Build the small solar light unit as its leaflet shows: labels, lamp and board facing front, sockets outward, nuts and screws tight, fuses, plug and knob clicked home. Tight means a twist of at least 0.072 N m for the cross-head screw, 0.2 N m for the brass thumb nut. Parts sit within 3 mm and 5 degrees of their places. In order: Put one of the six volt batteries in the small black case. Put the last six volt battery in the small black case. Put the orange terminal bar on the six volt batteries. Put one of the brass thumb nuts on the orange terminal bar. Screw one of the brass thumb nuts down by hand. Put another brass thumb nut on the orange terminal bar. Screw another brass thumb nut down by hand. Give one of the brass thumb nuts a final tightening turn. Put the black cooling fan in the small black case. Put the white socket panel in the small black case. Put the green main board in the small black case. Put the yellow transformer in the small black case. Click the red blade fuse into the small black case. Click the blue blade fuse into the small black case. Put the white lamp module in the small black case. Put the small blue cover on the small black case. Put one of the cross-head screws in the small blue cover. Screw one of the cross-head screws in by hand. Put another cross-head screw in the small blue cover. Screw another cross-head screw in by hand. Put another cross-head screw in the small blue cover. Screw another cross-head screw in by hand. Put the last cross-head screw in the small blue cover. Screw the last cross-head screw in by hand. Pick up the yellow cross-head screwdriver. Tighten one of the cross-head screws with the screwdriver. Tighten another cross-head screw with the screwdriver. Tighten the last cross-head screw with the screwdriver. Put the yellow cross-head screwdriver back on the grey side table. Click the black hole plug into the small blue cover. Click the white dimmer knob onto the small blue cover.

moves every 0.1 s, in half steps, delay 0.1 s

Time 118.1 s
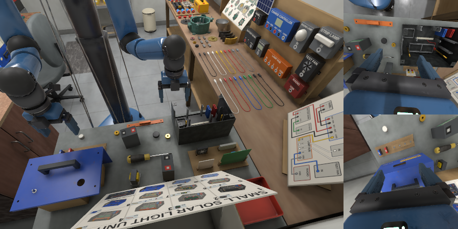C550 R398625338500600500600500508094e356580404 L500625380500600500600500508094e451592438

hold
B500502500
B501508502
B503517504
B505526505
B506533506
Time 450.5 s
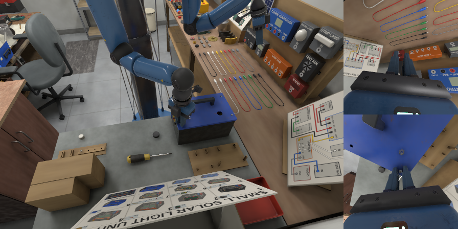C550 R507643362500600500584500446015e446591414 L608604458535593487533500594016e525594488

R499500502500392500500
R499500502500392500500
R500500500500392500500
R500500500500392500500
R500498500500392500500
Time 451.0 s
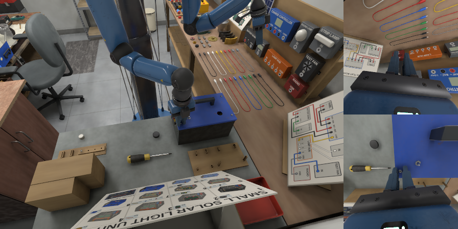C550 R507644362500600500589500546015e446591414 L608604459535593487533500594016e525594488

R500498500500390500500
R500500500500390500500
R500500500500392500500
R500500500500392500500
R498500499500392500500
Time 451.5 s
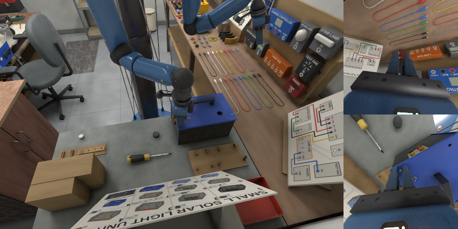C550 R507643362500600500504500600015e446591414 L608604459535593487533500594016e525594488

R498500499500392500500
R500500500500392500500
R500498500500392500500
R500498500498392499500
R500500500498392499500
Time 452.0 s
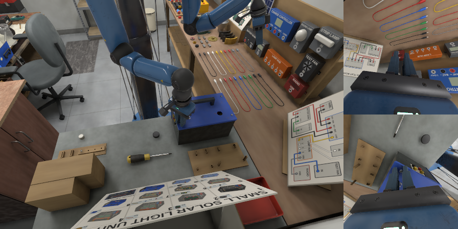C550 R507643362500600501416500553015e446591414 L608604459535593487533500594016e525594488

R499500502500392500500
R499500502500392500500
R500500500500392500500
R500500500500400500500
R500498500500438500500
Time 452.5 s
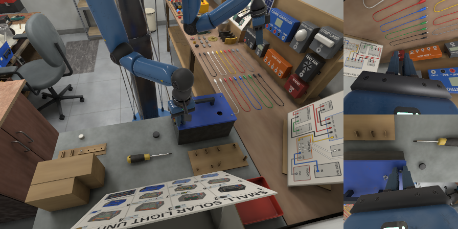C550 R507644362500600500411500455015e446591414 L608604459535593487533500594016e525594488

hold
hold
R500500500500500500500
hold
R500500500500500500485
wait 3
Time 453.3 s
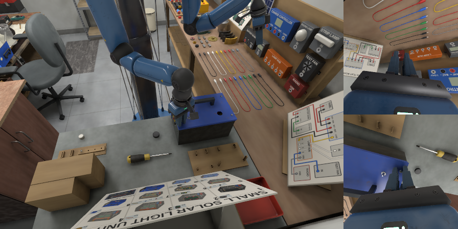C550 R507644362500600500421500439015e446591414 L608604459535593487533500594016e525594488

hold
hold
R502500501500508500500
R502500501500546500500
R502500501498588499500
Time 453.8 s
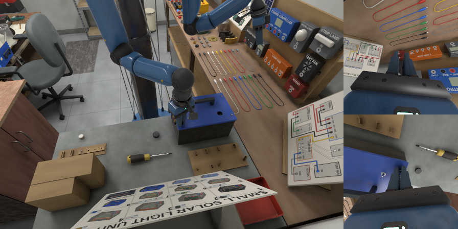C550 R506644362500600500416500445007e446591414 L608604458535593487533500594016e525594488

R502500501498606499500
R502500501500608500500
R502500501500608500500
R502500501501608498500
R502500501501608498500
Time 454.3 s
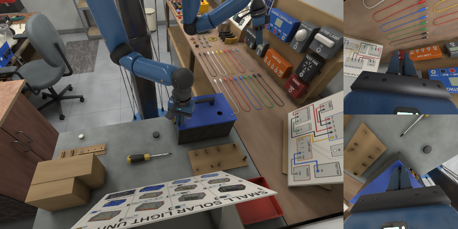C550 R506644362500600500409500541007e446591414 L608604458535593487533500594016e525594488

R502500501500610500500
R502500501500610500500
R503500500500608500500
R503500500500608500500
R503500500498610499500
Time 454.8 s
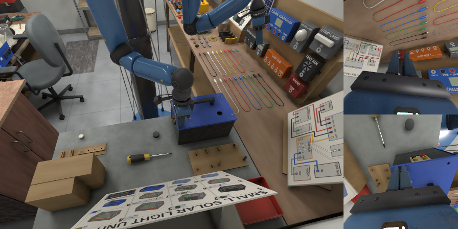C550 R506644362499600500490500600007e446591414 L608604459535593487533500594016e525594488

R503500500498608499500
R503500500501608498500
R503500500501610498500
R503500500500610500500
R503500500498608499500
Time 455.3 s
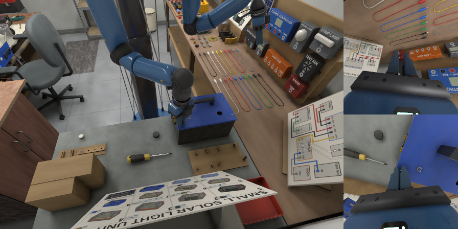C550 R506644363500600500582500558007e446591414 L608604459535593487533500594016e525594488

R503500500498608499500
R501500498500608500500
R501500498500608500500
R501500498500608500500
R501500498500608500500
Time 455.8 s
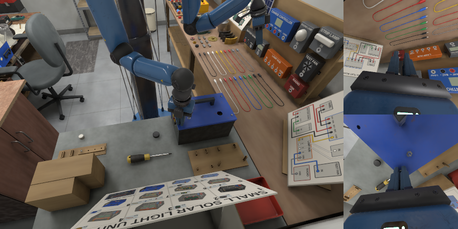C550 R506644363500600500591500458007e446591414 L608604459535593487533500594016e525594488

R501500498498608499500
R501500498498608499500
R501500498500608500500
R500500500500608500500
R500500500500608500500
